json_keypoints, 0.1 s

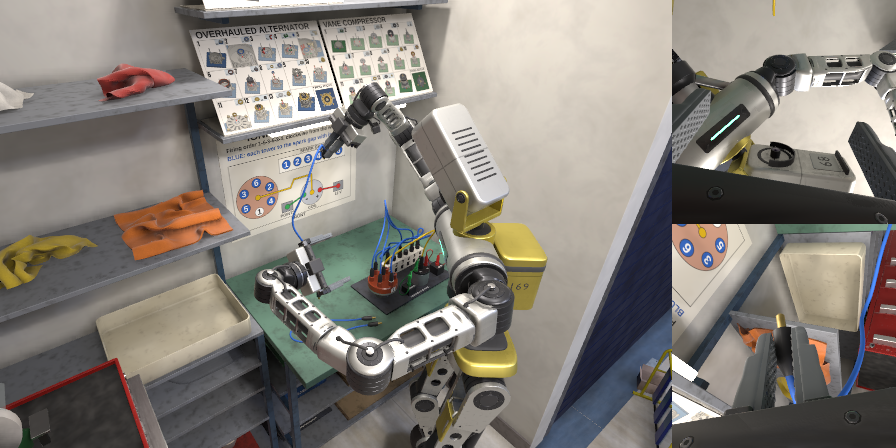R 426 -246 592, 63 -9 -77, -50 71 -49, 13. L 388 37 413, -69 -71 -13, 41 -53 74, 110. Base. Camera 342 911 1043, 4 -86 -52, -100 -5 -1
{"right": {"points": [350.9, -235.3, 684.6, 434.4, -258.2, 599.9, 417.6, -234.4, 583.5]}, "left": {"points": [470.1, 123.2, 427.7, 414.4, 3.1, 460.8, 360.8, 71.8, 364.3]}, "base": [0.0, 0.0, 0.000]}

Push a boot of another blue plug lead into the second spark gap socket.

{"right": {"points": [350.7, -235.3, 684.8, 431.0, -253.4, 596.8, 420.9, -239.1, 587.0]}, "left": {"points": [470.2, 123.2, 427.5, 414.4, 3.1, 460.6, 360.9, 71.8, 364.1]}, "base": [-0.1, 0.1, 0.000]}
